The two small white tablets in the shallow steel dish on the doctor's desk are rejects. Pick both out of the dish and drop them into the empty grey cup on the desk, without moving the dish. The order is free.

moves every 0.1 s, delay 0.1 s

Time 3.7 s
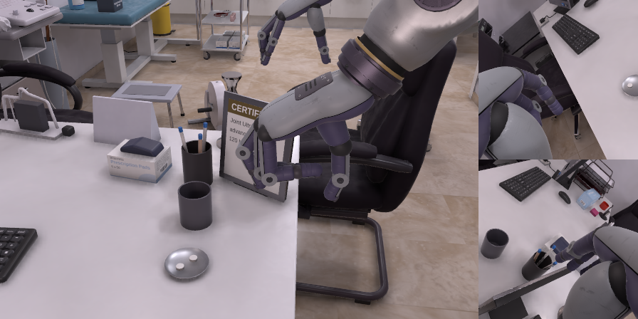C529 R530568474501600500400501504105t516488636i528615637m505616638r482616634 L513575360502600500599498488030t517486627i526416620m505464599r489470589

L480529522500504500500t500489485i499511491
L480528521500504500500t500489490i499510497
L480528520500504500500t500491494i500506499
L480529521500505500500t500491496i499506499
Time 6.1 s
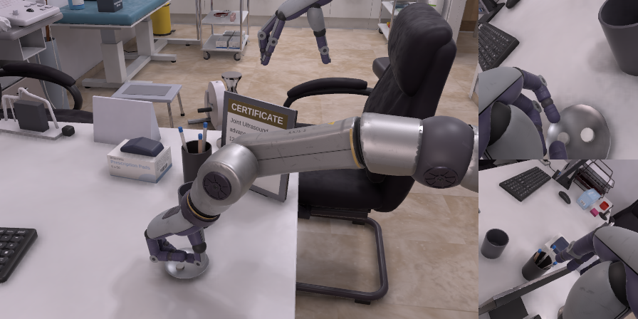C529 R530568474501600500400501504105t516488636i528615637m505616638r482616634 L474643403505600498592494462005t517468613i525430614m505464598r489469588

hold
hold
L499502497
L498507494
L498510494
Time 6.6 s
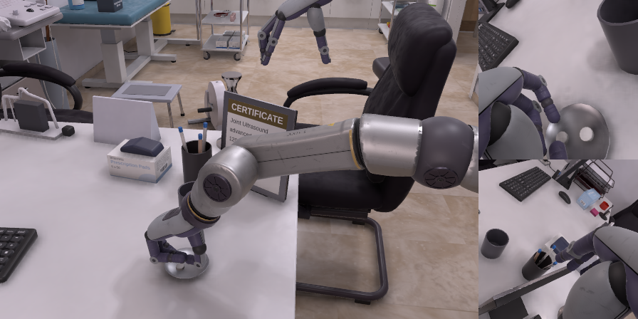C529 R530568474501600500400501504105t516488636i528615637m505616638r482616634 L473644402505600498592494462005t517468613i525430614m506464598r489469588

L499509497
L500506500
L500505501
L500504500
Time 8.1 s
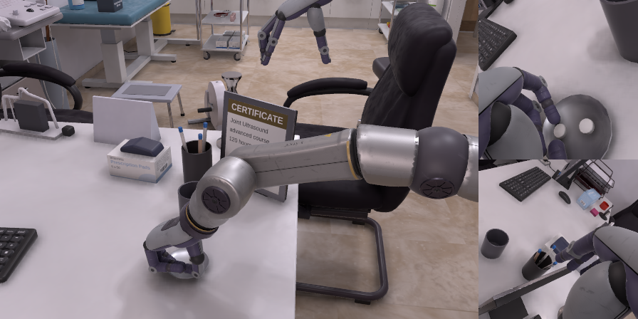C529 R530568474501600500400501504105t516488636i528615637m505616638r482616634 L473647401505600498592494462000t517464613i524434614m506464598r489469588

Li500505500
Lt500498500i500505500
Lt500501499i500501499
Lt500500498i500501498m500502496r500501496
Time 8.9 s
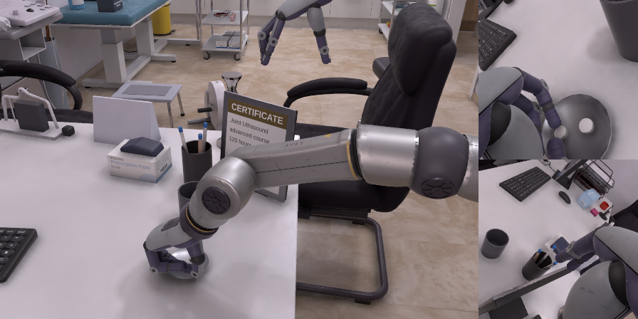C529 R530568474501600500400501504105t516488636i528615637m505616638r482616634 L473647401505600498592494462000t517463612i524438613m505466593r489471583

Lm500502495r500501495
L500500500m500501496r500500496
L500499500m500500498
L500498500r500500499
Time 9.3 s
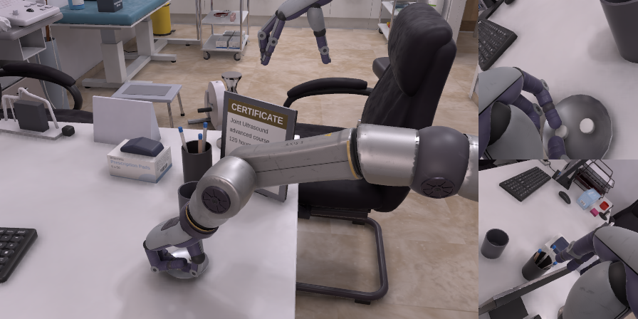C529 R530568474501600500400501504105t516488636i528615637m505616638r482616634 L473646401505600498592494462000t518462612i524438614m505468587r489471577

L500496501t499500500m500499501r500500501
L500493501r500500502
L500490501m500499502
L501486503500501501500i500502499r500500502
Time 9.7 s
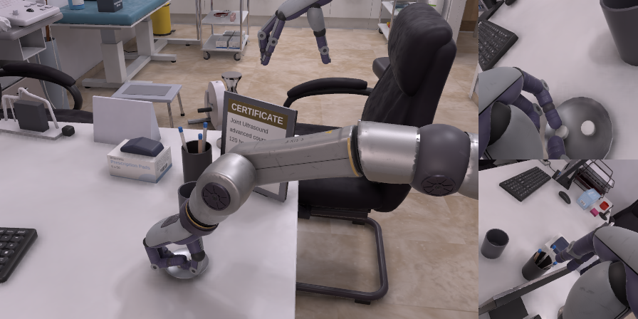C529 R530568474501600500400501504105t516488636i528615637m505616638r482616634 L473644401505600498592494462000t517463613i524438614m506467588r489471578

L501481508500502502500m500500502
L502476514501503503500
L503473521502505504500m500500501r500500501
L504469528503506505500
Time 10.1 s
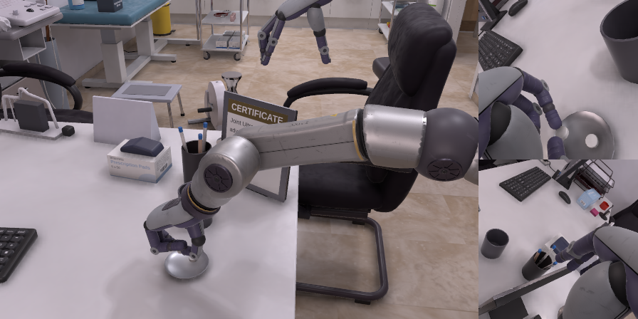C529 R530568474501600500400501504105t516488636i528615637m506616638r482616634 L473635406502600499591498459000t517463613i524438615m505467590r489471580

L505468534503507505500
L506468540503508505500
L506474543503508505500
L506481546504508506500
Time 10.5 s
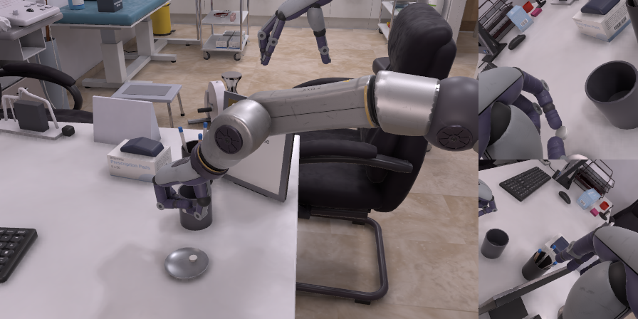C529 R530568474501600500400501504105t516488636i528615637m505616638r482616634 L476621424493600504585508448000t517463613i524438615m505467590r489471580

L505493543503507505500
L504501538503505504500
L504510529502504503500
L502513518502503503500
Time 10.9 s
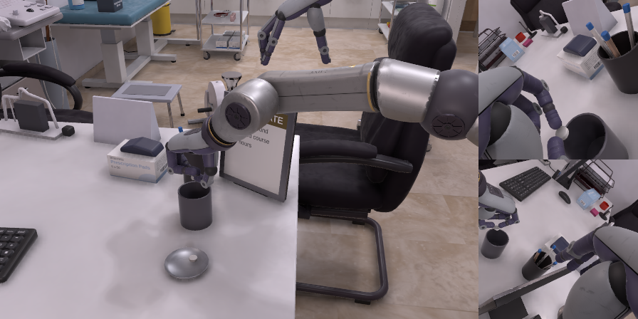C529 R530568474501600500400501504105t516488636i528615637m506616638r482616634 L477619439488599509580515442000t517463613i524438615m506467590r489471580

L501513509
L501510504
L500506501
hold
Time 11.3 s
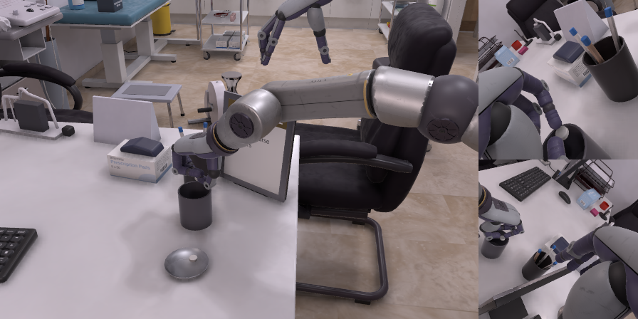C529 R530568474501600500400501504105t516488636i528615637m505616638r482616634 L478625443486599510579517441000t517463613i524438615m505467590r489471580

hold
hold
L498500496
L497500494i500501499m500500501
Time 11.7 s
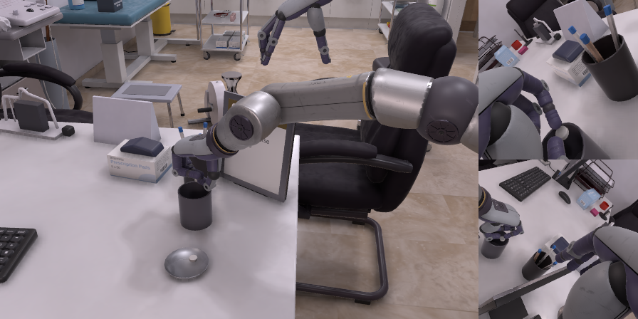C529 R530568474501600500400501504105t516488636i528615637m506616638r482616634 L477625442486598510579517441000t517463613i524438615m505467590r489471580

L498500496500501500500m500500501
Lt500501500i500499500m500500499
Lt500502500i500498500m500500499
Lt500503501i500497500
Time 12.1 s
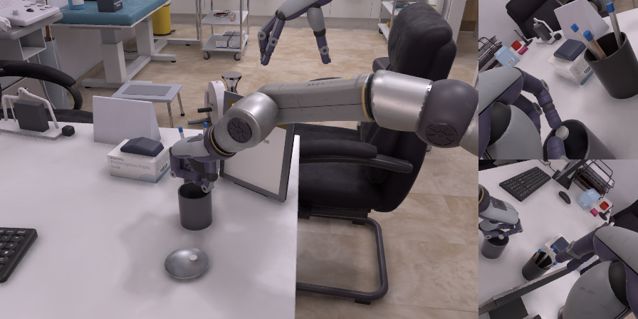C529 R530568474501600500400501504105t516488636i528615637m505616638r482616634 L477625441486598510578517440000t517464613i524437614m506467590r489471580

Lt501506502i501492500m500499504r500499503
Lt500503500i501494500m500498506r500499506
Lm500498507r500498506
L500499499m500498505r500499505
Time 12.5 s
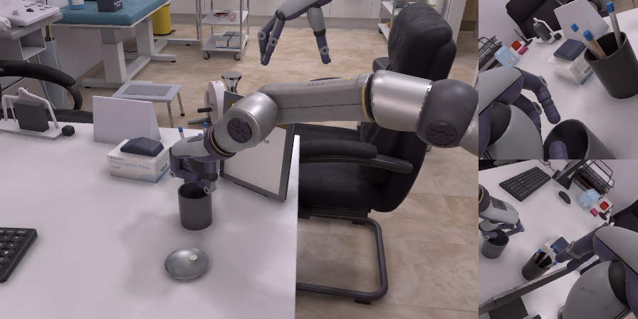C529 R530568474501600500400501504105t516488636i528615637m506616638r482616634 L477625441486598510578517440004t517468613i525431614m506465595r489470585

L500495498
L500491494499500499500
L500491485498500498500
L500494476498500497500
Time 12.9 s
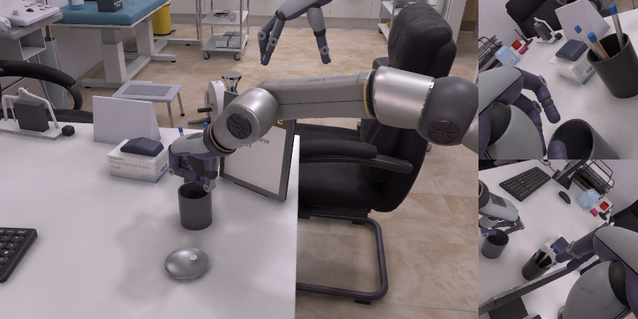C529 R530568474501600500400501504105t516488636i528615637m506616638r482616634 L477622438487599509578516440004t517468613i525430614m505464598r489470588

L500499466497500495500
L501504459496500494500
L501514455495500493500
L501523457495500493500
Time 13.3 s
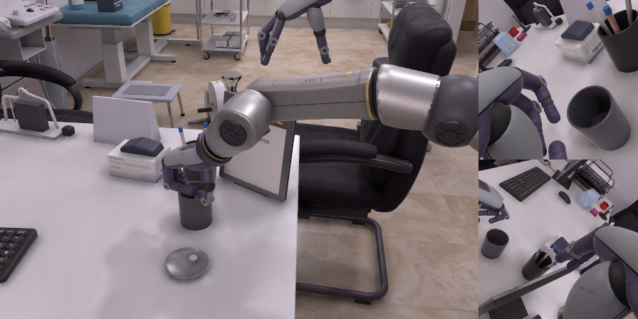C529 R530568474501600500400501504105t516488636i528615637m506616638r482616634 L477625419496600502579504439004t517468613i525430614m506464598r489470588

L500530465495500494500
L500533472496500494500
L500532482497500496500
L500527490498500498500
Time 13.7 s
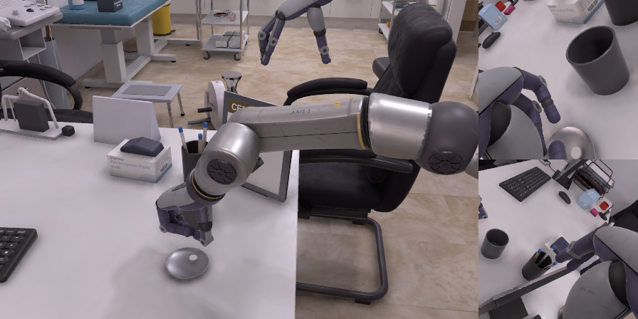C529 R530568474501600500400501504105t516488636i528615637m506616638r482616634 L478638408503600497579496439004t517468613i525430614m505464598r489470588

L500520495
L500515499499500499500
hold
hold
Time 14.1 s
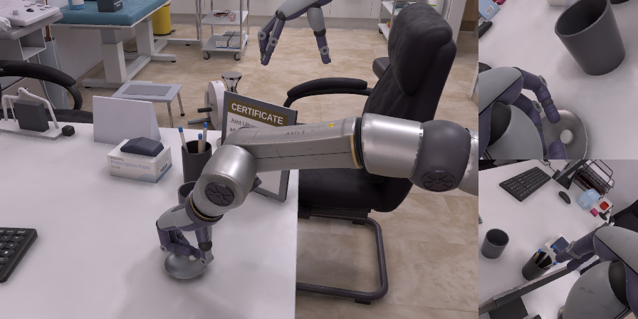C529 R530568474501600500400501504105t516488636i528615637m506616638r482616634 L478644407505600496579494439004t517468613i525430614m505464598r489470588

hold
L500501500
hold
L500503500
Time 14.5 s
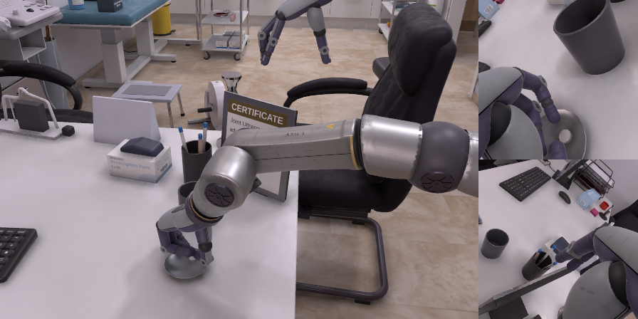C529 R530568474501600500400501504105t516488636i528615637m506616638r482616634 L478644407504600496579494439004t517468613i525430614m505464598r489470588

L500505501
L500507501501499500500
L500507500
L500506500
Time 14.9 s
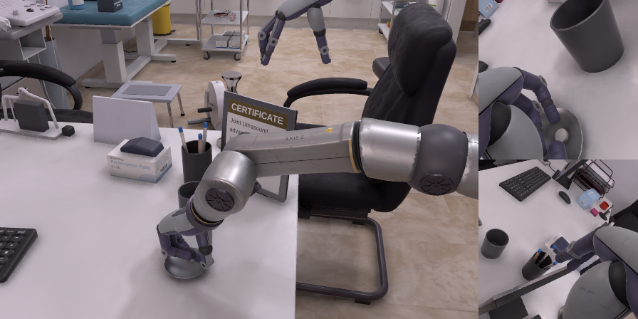C529 R530568474501600500400501504105t516488636i528615637m506616638r482616634 L478647408505600497580495440004t517468613i525430614m506464598r489470588

L500505500
L500504500
L500503500
hold
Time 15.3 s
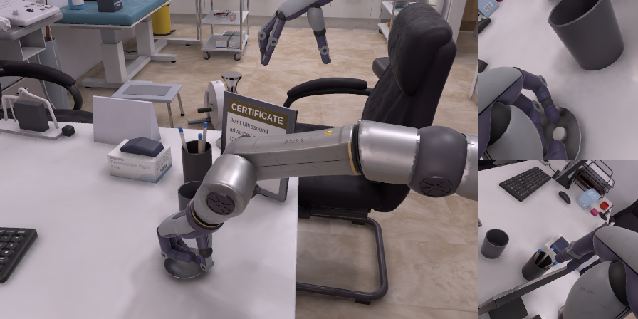C529 R530568474501600500400501504105t516488636i528615637m506616638r482616634 L478647408504600497580495440004t517467613i525430614m506464598r489470588

L500502500
hold
Lt500501500
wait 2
Lt500495501i499505500
hold
Lt500496500i499505499
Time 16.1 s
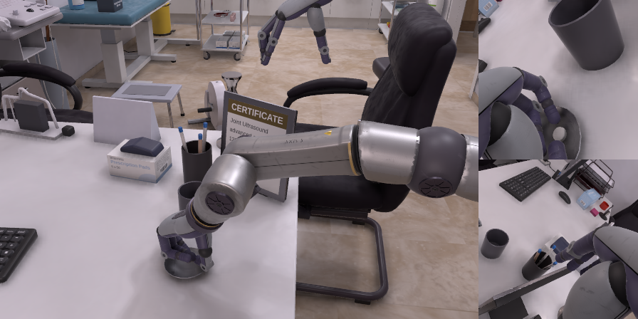C529 R530568474501600500400501504105t516488636i528615637m506616638r482616634 L478647408504600497580495440000t517465613i524434614m506464598r489470588

Lt500497500i499505500
L500502500i499505500
L500501500i500502500
Lt501500499i500501499m500500499r500500499
Lt501499498i500501498m500502495r500501496
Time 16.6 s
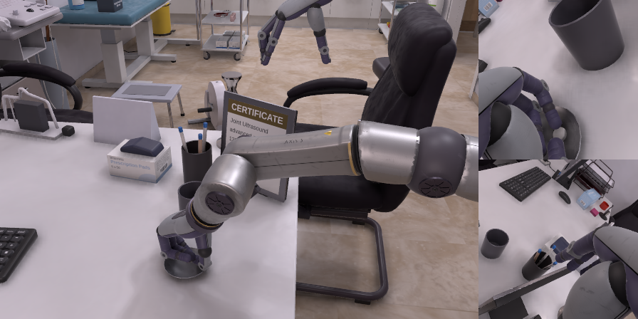C529 R530568474501600500400501504105t516488636i528615637m505616638r482616634 L478647408504600497580495440000t517464614i524438615m506464598r489470588

Lt501497498i500503498r500502495
L500501500m500502495r500501495
Lm500502495r500501495
Lm500502495r500501495
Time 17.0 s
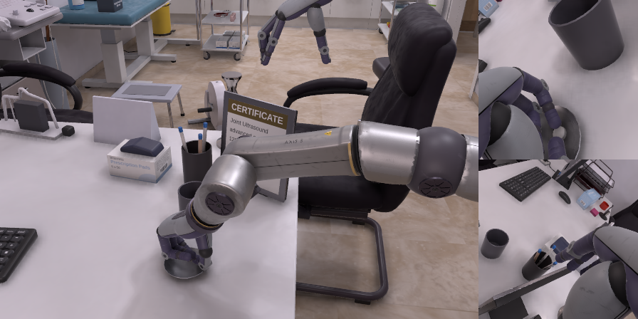C529 R530568474501600500400501504105t516488636i528615637m505616638r482616634 L478647408504600497580495440000t518463613i524438614m505466593r489471583

hold
L500500500i500503499m500500497r500500497
L500499500
L500497500t499499498m500499500r500499500
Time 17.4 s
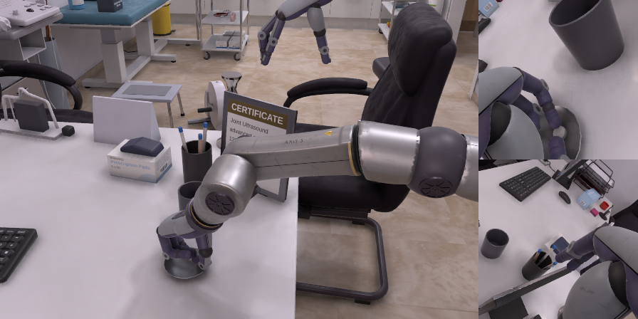C529 R530568474501600500400501504105t516488636i528615637m506616638r482616634 L478647408504600497580495440000t518463613i524437614m506467588r489472578

L500495500
L500492501t499500499m500500502r500500502
L500488502m500500502
L500483505500500502500
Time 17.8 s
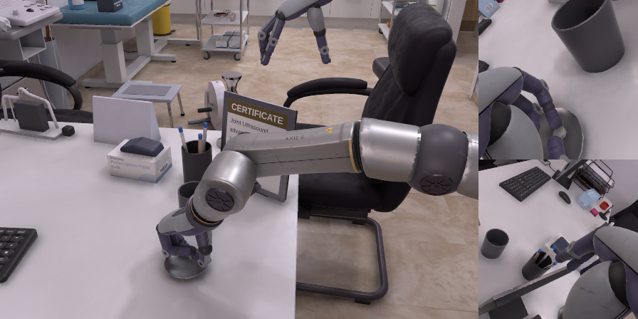C529 R530568474501600500400501504105t516488636i528615637m505616638r482616634 L478643408504600497580495440000t517462612i524438615m506467589r489472579

L500478511502500503500r500500501
L500473519503501504500m500499501
L500470525503501505500r500499501
L499466531504500506500
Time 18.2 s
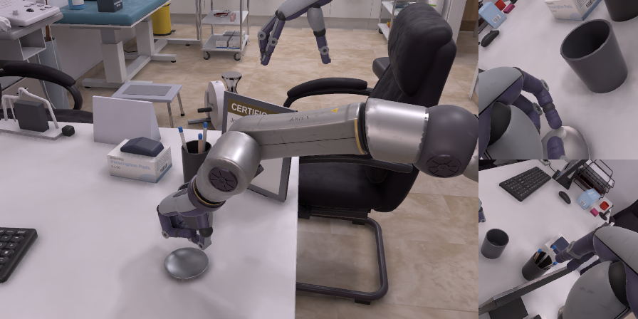C529 R530568474501600500400501504105t516488636i528615637m506616638r482616634 L477634414500600500579500439000t517463612i524438615m505466590r489472580

L499465536505500506500
L499470538505500506500
L499477537504500506500
L499492530503500505500
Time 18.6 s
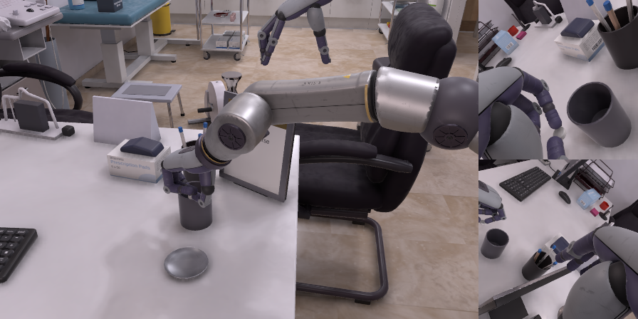C529 R530568474501600500400501504105t516488636i528615637m505616638r482616634 L477621429491599507579511440000t517463612i524438615m506466591r489471580

L499506522503500504500
L499515513502500502500
L499513506
L500509501501500501500
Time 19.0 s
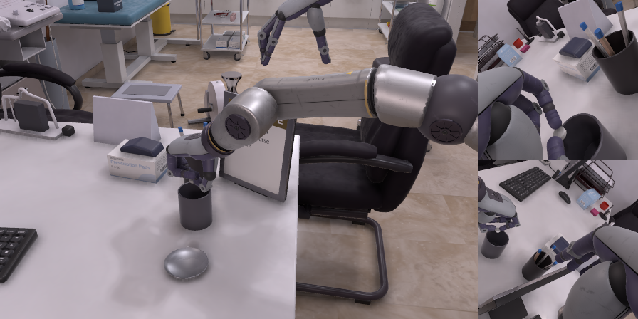C529 R530568474501600500400501504105t516488636i528615637m506616638r482616634 L476623438486599510578517440000t517463612i524438615m506466591r489471580

hold
hold
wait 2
Li500501499
Li500499500
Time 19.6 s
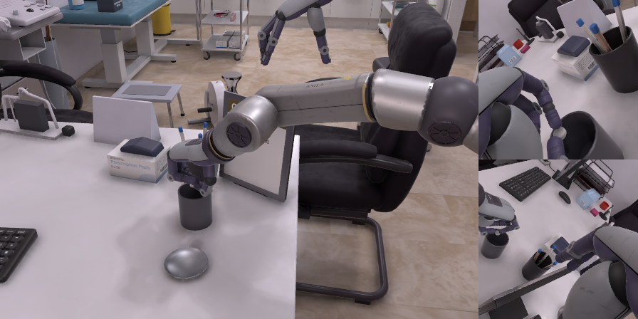C529 R530568474501600500400501504105t516488636i528615637m505616638r482616634 L476624438486598510578518440000t517463612i524438615m506466591r489471580

Lt500501500
Lt500502501i500498500
Lt500506502i500494500m500499502r500500502
Lt500505500i500493500m500499505r500499505
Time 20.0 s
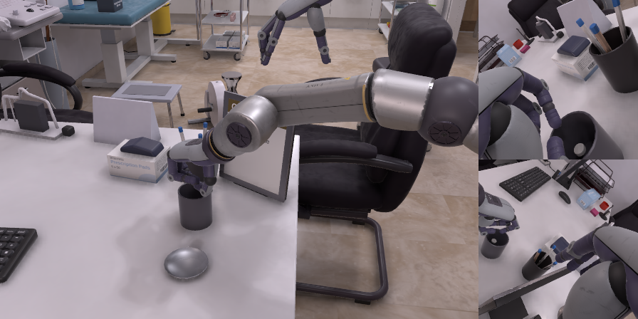C529 R530568474501600500400501504105t516488636i528615637m506616638r482616634 L476624438486598510578518440000t517464613i524436615m506466591r489471580

Lt500503500m500498506r500499506
Lm500499505r500499505
L500497500m500499503r500499503
L500491500m500499502
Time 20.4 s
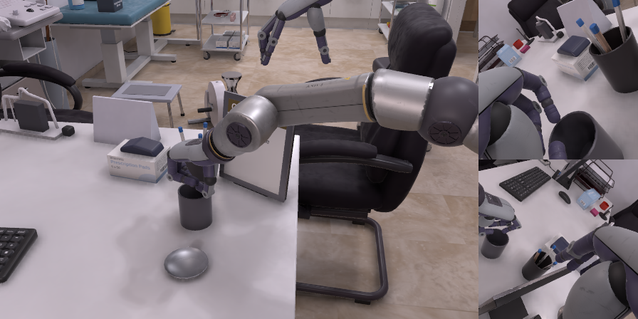C529 R530568474501600500400501504105t516488636i528615637m506616638r482616634 L476624438486598510578518440004t517468613i525430615m506464597r489470587

L500483500500499499500t500505501i500495500r500500501
L501476500499497499500t500508502i501491499r500500501
L503468499499495498500
L506462498498492497500
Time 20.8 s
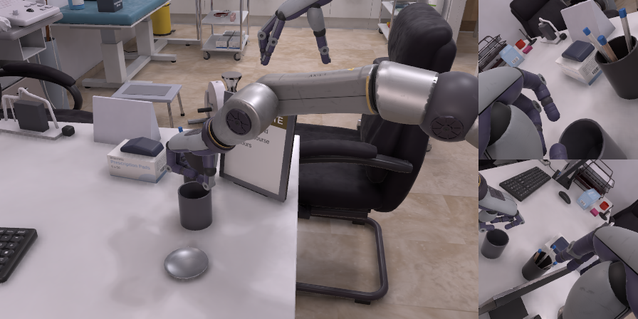C529 R530568474501600500400501504105t516488636i528615637m505616638r482616634 L477614438487599509581516443015t517475615i526422614m505463598r489469588

L507457497498489496500i500499500
L509458497498489496500
L509463496498490496500
L508470496498492497500
